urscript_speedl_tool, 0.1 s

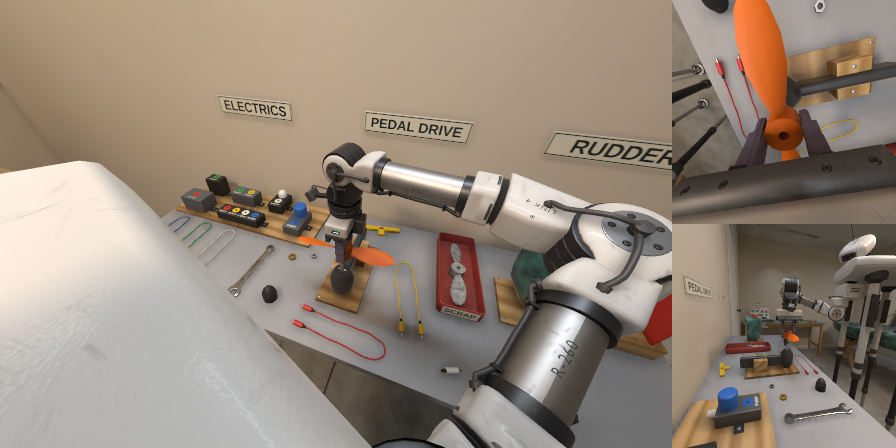R 20 427 407, 1 100 -1, 35 0 94, 39. Base. Camera 601, 0 64 77, 100 0 0

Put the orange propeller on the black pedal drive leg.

speedl(in_tool([0.003, -0.004, 0.002, 0.00, 0.00, 0.00]), a=5)
rq_move(187)
set_base([0.000, 0.000, 0.00])
